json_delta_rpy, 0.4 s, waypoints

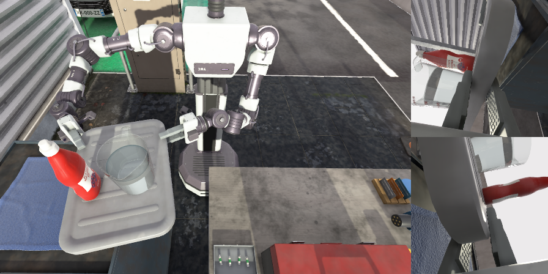R 563 -439 1189, 77 64 2, -1 -2 100, 23. L 514 -198 1193, 47 -88 0, 2 2 -100, 23. Camera 932 -44 1753, -61 1 -79, -1 100 1

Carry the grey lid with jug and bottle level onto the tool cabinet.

{"right": {"position": {"x": -79.3, "y": -127.6, "z": -26.1}, "rotation": {"roll": -0.3, "pitch": -3.5, "yaw": -7.9}, "grip": 0.00}, "left": {"position": {"x": -57.3, "y": -123.3, "z": -31.0}, "rotation": {"roll": 0.8, "pitch": -1.9, "yaw": -7.7}, "grip": 0.00}}
